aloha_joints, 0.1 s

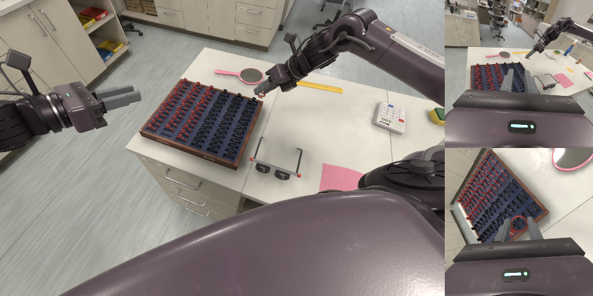R joints 43 81 -41 102 -61 9 -75, 529 -348 141, 43 40 -81, 17 -91 -37, 36. L joints 36 51 -24 122 -52 9 -101, 485 31 298, 30 -91 -27, -92 -35 15, 23. Torso joints 749. Camera 118 -28 585, 48 -20 -85, -39 -92 0
[0.624, 0.884, -0.414, 2.122, -0.902, 0.159, -1.770, 0.21, 0.755, 1.412, -0.712, 1.782, -1.066, 0.163, -1.311, 0.33, 0.749]

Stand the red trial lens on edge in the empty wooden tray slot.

[0.673, 0.847, -0.483, 2.163, -0.917, 0.015, -1.772, 0.21, 0.811, 1.340, -0.675, 1.778, -1.170, 0.208, -1.159, 0.29, 0.749]
